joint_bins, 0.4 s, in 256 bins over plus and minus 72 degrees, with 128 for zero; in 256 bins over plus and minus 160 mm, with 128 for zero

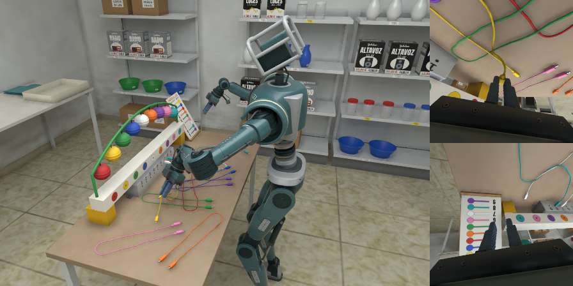R joints 20 51 -5 111 60 -84 0, 500 -342 203, 52 21 -83, -38 93 0, 22. L joints 68 60 -96 114 36 -86 117, 447 354 82, 36 46 -81, -79 61 0, 11. Torso joints 462. Base. Camera -105 1307 890, 28 -84 -46, -95 -31 -1

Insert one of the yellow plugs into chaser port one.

128 128 128 128 128 128 128 51 131 134 125 130 122 164 80 0 128 128 128 128
